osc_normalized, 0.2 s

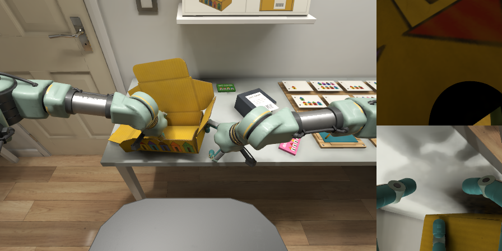R 468 -95 55, 49 26 -83, -24 96 15, 67, tips 0 -39 141, 34 20 141, -40 22 143. L 542 110 34, 51 -5 -86, 5 100 -2, 2, tips 0 13 134, 1 -3 129, -9 -1 129. Base. Head 0 47. Camera 104 -2 529, 68 0 -73, 0 -100 0

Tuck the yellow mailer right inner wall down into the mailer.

[-0.005, -0.029, -0.051, 0.000, 0.000, 0.000, -0.01, 0.000, 0.000, 0.000, 0.000, 0.000, 0.000, 0.027, 0.005, -0.009, 0.000, 0.000, 0.000, 0.000, 0.000, 0.000, 0.85, 0.000, 0.000, 0.000, 0.000, 0.000, 0.000, 0.000, 0.000, 0.000, 0.000, 0.000, 0.000, 0.000, 0.000]
